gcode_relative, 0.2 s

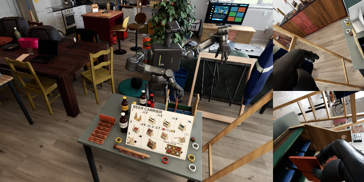R 479 23 176, 53 -14 -84, 30 95 2, 2, tips 15 38 124, 24 55 126, 6 55 125, -10 42 56, -22 42 51. L 338 357 459, 0 0 -100, -100 0 0, 96, tips 15 12 123, 24 -105 124, 6 -106 125, -10 -40 66, -21 -39 60. Base. Camera 1476 -379 993, -81 5 -59, 6 100 1

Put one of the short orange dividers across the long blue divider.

T1 G91 G1 X-1.2 Y-0.1 Z-6.3 A0.0 B0.0 C0.0 S0.0
